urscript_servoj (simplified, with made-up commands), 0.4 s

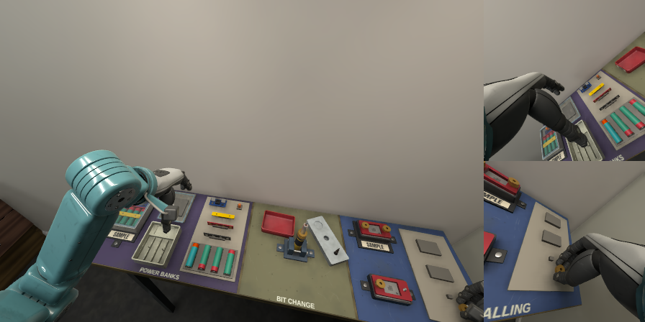R joints -22 36 20 114 21 -61 34, 343 -490 823, 0 0 -100, 86 -51 0, 13, tips 15 31 125, 24 59 126, 6 59 126. L joints 21 28 -16 144 20 -113 35, 386 214 1002, -1 0 -100, -100 0 1, 96, tips 15 12 123, 21 -106 124, 4 -106 125. Torso joints 350. Base. Camera 135 15 1411, 72 13 -69, 18 -98 0
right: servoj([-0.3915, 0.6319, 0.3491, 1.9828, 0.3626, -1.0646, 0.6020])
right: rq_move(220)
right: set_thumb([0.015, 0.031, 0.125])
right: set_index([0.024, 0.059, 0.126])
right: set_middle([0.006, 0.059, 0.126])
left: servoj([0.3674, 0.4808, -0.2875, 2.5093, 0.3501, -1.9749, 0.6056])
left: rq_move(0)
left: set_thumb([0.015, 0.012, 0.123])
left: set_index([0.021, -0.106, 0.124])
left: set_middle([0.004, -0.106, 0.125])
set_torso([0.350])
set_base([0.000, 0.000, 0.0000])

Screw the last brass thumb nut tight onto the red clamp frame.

right: servoj([-0.3915, 0.6302, 0.3477, 1.9809, 0.3602, -1.0618, 0.6021])
right: rq_move(255)
right: set_thumb([0.017, 0.045, 0.120])
right: set_index([0.023, 0.054, 0.123])
right: set_middle([0.006, 0.054, 0.123])
set_base([0.000, 0.000, -0.0001])
